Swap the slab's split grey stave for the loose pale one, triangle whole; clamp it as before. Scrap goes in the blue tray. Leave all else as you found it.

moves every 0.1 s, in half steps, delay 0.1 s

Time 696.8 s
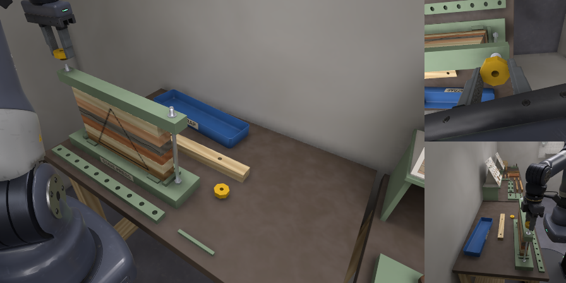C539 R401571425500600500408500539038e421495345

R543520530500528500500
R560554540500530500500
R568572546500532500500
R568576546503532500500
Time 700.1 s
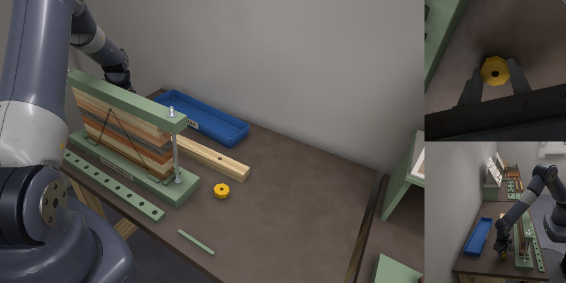C539 R426641444500600499471501596038e428524383

R501498498
hold
hold
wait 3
R500498497500500500522
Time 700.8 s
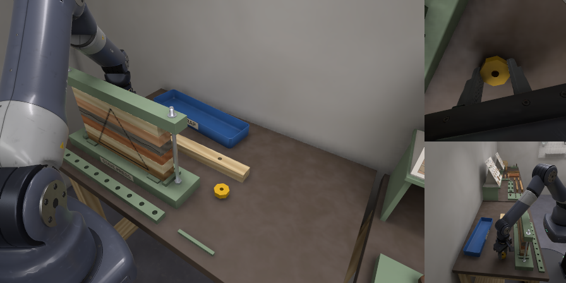C539 R427641444500600499471501596038e428524383

hold
hold
hold
hold
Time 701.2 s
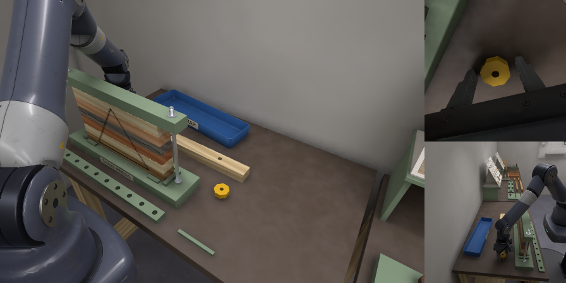C539 R426641444500600499471501596060e428524383

hold
R501474498503506500500
R501446498503516500500
R501424498500542500500
R501410498499570502500
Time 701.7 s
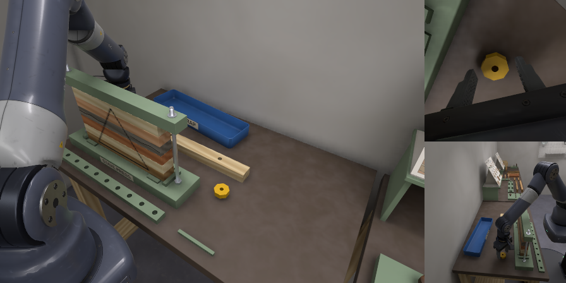C539 R426635444500600500476500597060e428521380

R501394498500590500500
R500384497500600500500
R500384493500604500500
R504386488500606500500
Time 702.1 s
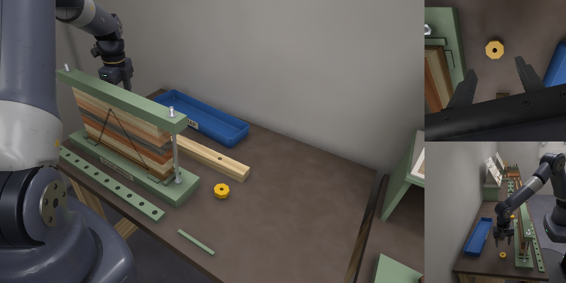C539 R426613444500600500539500592060e429511371

R506390475502608501500
R510398460502608501503
R515408444499608502500
R519416432499606502500
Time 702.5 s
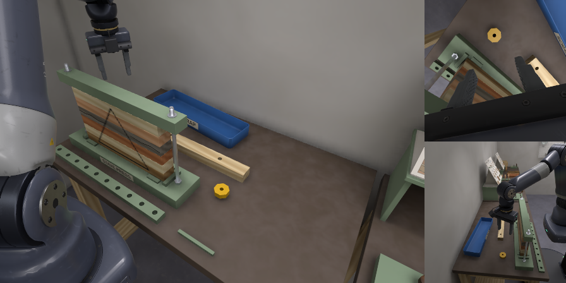C539 R428590439500600501593500536061e429502359

R521424418499606502500
R522428407500606500500
R524430401500608500500
R526432402500608500500
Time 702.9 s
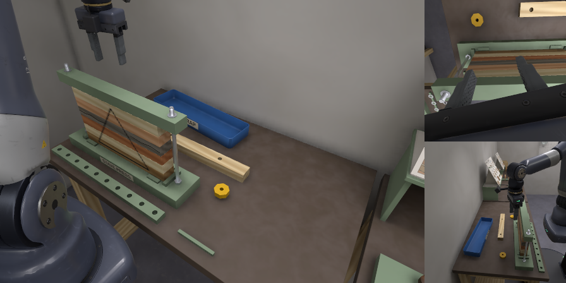C539 R432573422500600500591500458063e431493340

R524444408499606502500
R522462417499606502500
R515500436500606500500
R511540458500606500500
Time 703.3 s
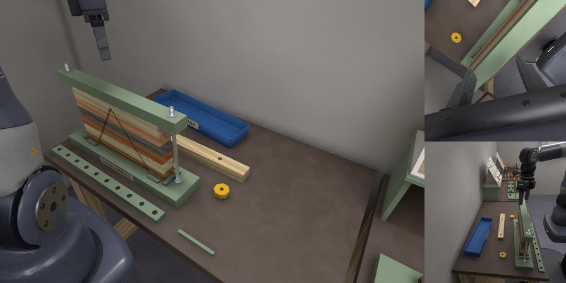C539 R437561402500600500531500405063e431488319

R507574480499602502500
R503594492499592502500
R501592498500566500500
R500582500501538498500
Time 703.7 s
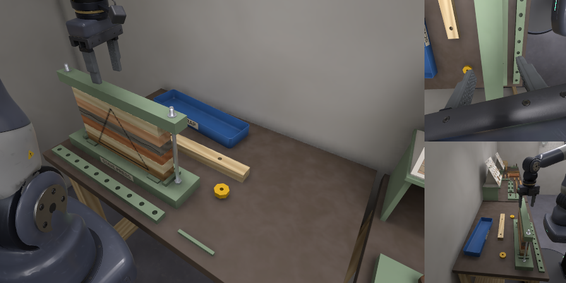C539 R438575397500600500458499409063e431488318

R500580500500516500500
R501582498
R501574498
R500560497
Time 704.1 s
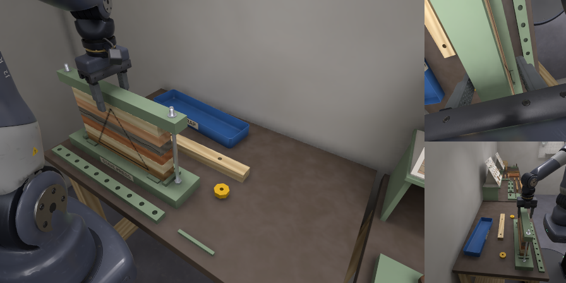C539 R438593397500600499443499418063e432489326

R500534497
hold
hold
hold
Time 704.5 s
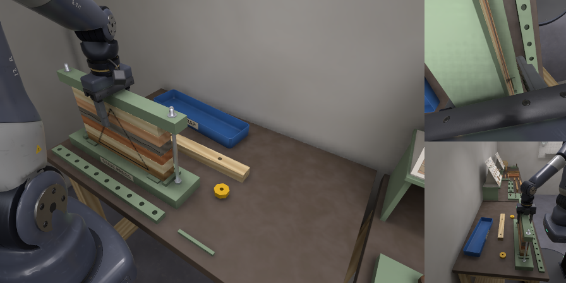C539 R438602397500600499443499418063e432490331

R504498505
R508498509503500500460
R508498506503500500460
R504498501500500500460
